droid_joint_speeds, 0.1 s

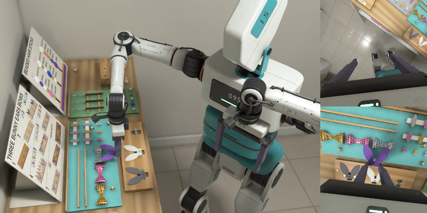R joints 105 75 -119 117 -94 75 82, 378 -361 66, 1 0 -100, -65 -76 -1, 39. L joints 134 37 -97 108 129 -97 71, 347 136 359, 0 0 -100, 0 -100 0, 128. Torso joints 363. Base. Camera 1140 437 1235, -60 -47 -65, -64 77 4

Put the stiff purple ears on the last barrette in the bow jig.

[-0.01, 0.84, 0.04, 0.68, -0.30, 0.25, -0.08, 0.77, 0.00, 0.00, 0.00, 0.00, 0.00, 0.00, 0.00, 0.00, -0.001, 0.000, 0.000, 0.00]
